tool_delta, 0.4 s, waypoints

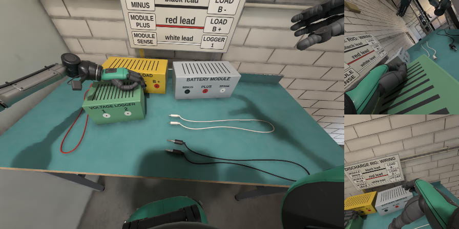R 251 53 265, -66 63 41, 44 -12 89, 96, tips 15 -12 123, 21 106 124, 4 106 125, -13 107 122, -28 104 102. L -156 327 413, 44 89 11, -86 45 -22, 0, tips 50 -87 72, 21 -93 124, 4 -88 125, -13 -92 121, -28 -90 109. Base. Head -12 40. Camera 400, 2 76 65, 100 -3 0

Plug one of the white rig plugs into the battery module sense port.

R503498502500500500500 L488532486502492483500t502499501i498511501m500504500r499514500l497500500 B500500500
